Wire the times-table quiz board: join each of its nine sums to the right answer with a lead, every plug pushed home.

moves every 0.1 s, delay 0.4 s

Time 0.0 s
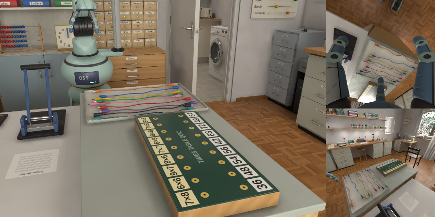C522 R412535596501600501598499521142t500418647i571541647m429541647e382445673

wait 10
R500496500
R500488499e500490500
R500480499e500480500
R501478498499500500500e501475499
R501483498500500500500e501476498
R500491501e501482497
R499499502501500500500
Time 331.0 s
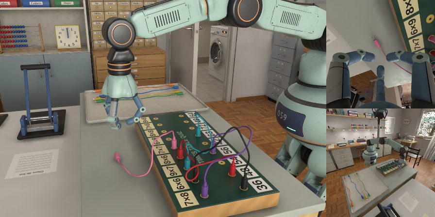C522 R473586419497600499574501433027t500478632i519511633m482511633e555508452

R500500500
hold
hold
R500507499502501500500
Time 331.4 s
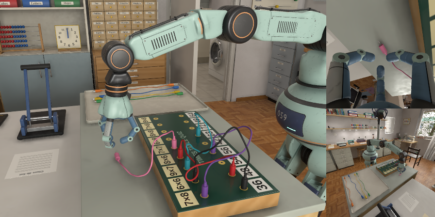C522 R469598419492600497573504432027t500478632i519511633m482511633e553516452

R501514498504502500500
R502518497505502501500
R501518497505502501500
R501516498504501501500
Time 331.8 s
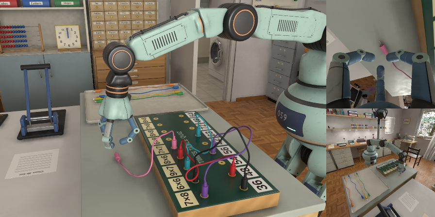C522 R469599419490599496573505432027t500478632i519511633m482511633e554515452

R500515499503501501500
R500511500
R500509500
hold
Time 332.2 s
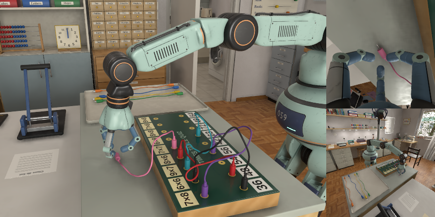C522 R469606418490599503571510431027t500478632i519511633m482511633e554524449

hold
hold
R499502501
hold
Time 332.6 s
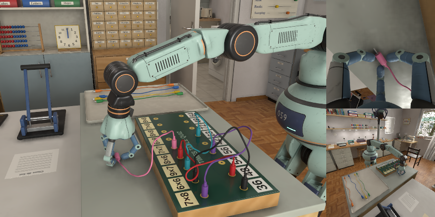C522 R469611418489599506571512430027t500478632i519511632m482511633e554529448

hold
Ri501499501
Ri501499502
Rt500506500i497497501m504498500
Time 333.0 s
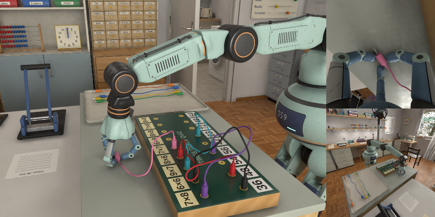C522 R469611418489599506571512430027t500478632i518511632m482511633e554530448

Rt500505500
Rt500505500i496498501m504498500
Rt500504500i496498501m504497500
Rt500498500i501501501m504497500
Rt500498500m504497500
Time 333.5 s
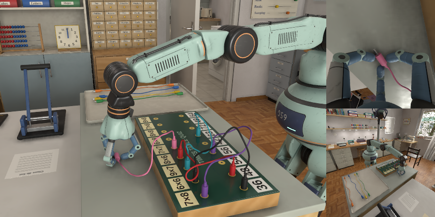C522 R469611418489599506571512430025t500479632i518510632m482510633e554530448

Rt500501499i498498499m502500499
Rt500504498i496497498m503499497
R500501500
R500499500
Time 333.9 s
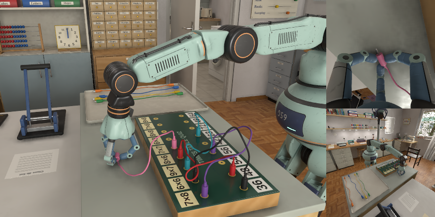C522 R469611419489599506571512430017t500483633i515509633m486507633e554530448

R500497500
R500493500i496498498
R500489500
R500482500500500499500m502500499
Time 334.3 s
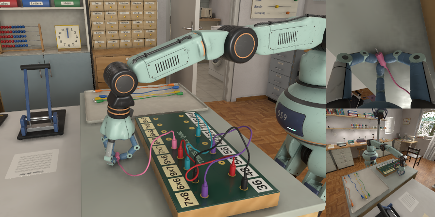C522 R469611419489599506571512430015t500484632i515508632m488506632e554530448

R500476500499500498500t500501500
R500466502498504498500i495498498
R501459505498511498500
R503459511497526498500
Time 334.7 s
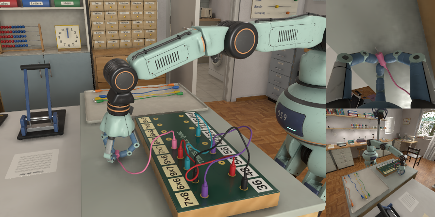C522 R469608419489599506571512430015t500484632i515508632m488506631e554526448

R504465517497539497500i496498497
R505476526498546495500m503501499
R506490534499547494500
R508498537498545496500
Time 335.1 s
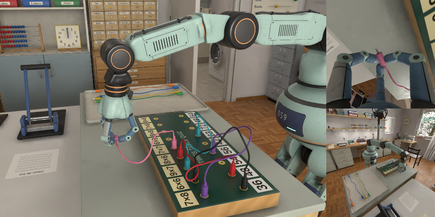C522 R469594419492600505565509425015t500484632i514508632m488506632e554519450

R509502537498543499500
R508510533499537501500
R506520525500528501500
R503531514500516501500i495498497m502501500
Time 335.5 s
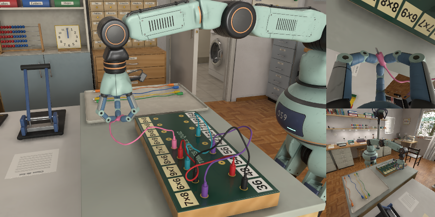C522 R471583430501600504507504400015t500484632i514509632m488506632e553513455

R500538505499506502500
R500536500
R500529500500499501500
R500517500500499501500
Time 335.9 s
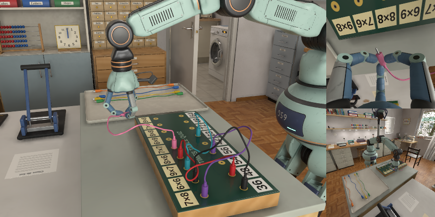C522 R474588444503600501454502411015t500484632i514509632m488507632e554500463

hold
hold
hold
hold
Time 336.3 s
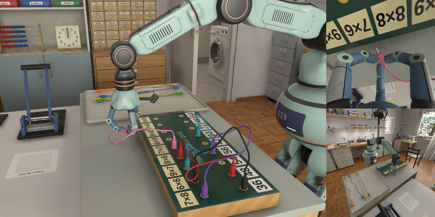C522 R474603445501600500450501414015t500485632i514509632m487507632e552505464

R503501500
R506502501t500503498i493496495m505499497
R506501501t500504498i492495495m506499497
R505500501i491495495m507498497
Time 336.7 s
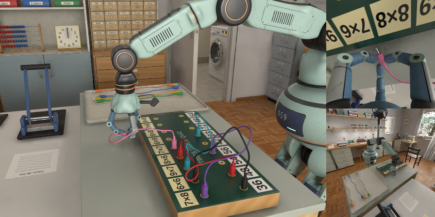C522 R474604445500600500450500414015t500485632i514509632m487507632e552506464

R504498501i491495495
R504495501
R504493501m506499497
R504493501
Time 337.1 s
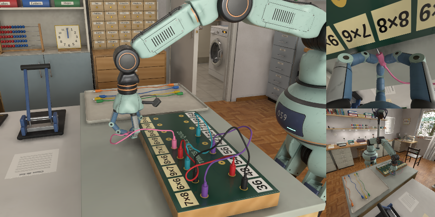C522 R476605445500600500450500413014t500486631i514509632m488506632e552503464

R504494501
R505494501
R506494501m506500498
R507495501
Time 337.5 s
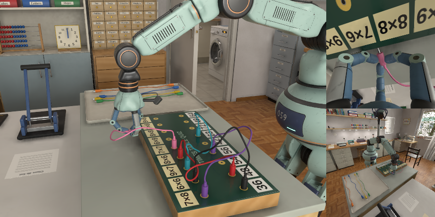C522 R477602446500600500450500413013t500486632i514509632m488506632e553501464

R508497501i491493493m505501499
R507497502t500503498i493494495m506497496
R503497501t500501499i498498499m503497496
Rt500502499i499499500m503495496
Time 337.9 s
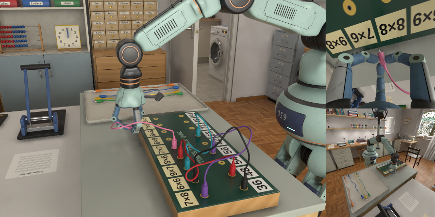C522 R478600446500600500450500413013t500486632i513510633m489507632e554497464

hold
Ri498499499m503497498
R499499500500499500500t500504498i497499498
R492498500500495500500i496498498m504497498
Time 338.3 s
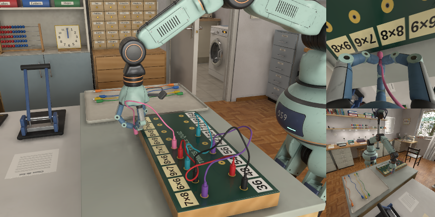C522 R481599447500600500450500414009t500487631i510506631m490507631e555494464

R484497501500490500500
R483495502500483500500
R487491503500477500500
R492488503500473500500
